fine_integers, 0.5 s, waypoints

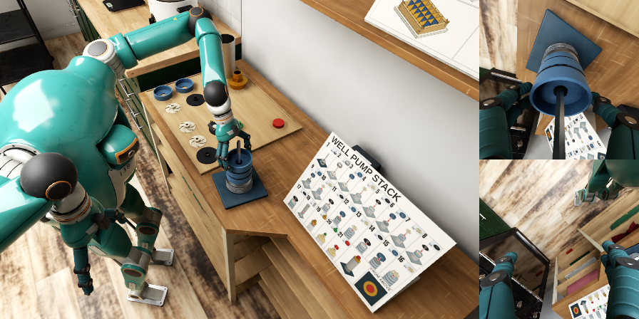R 254 -360 1135, 0 -1 -100, 0 100 -1, 126, tips 0 -75 146, 12 74 147, -12 74 147. L 478 69 951, 28 -21 -94, 58 81 -1, 84, tips 0 54 145, 12 -48 147, -12 -48 147. Base. Camera 558 -613 1730, -7 66 -75, 99 10 -1
25388,-35966,113509,42,31408,-96,12610,0,-7488,14559,1151,7363,14674,-1151,7363,14674,47764,6942,95130,8551,26609,-1633,8432,0,5356,14533,1151,-4805,14657,-1152,-4767,14701,0,0,0

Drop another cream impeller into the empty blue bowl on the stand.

25385,-35967,113509,43,31408,-97,12610,0,-7487,14559,1152,7360,14675,-1151,7360,14675,47763,6945,95156,8551,26607,-1632,9650,0,5788,14536,1152,-5648,14648,-1151,-5610,14692,-10,7,1
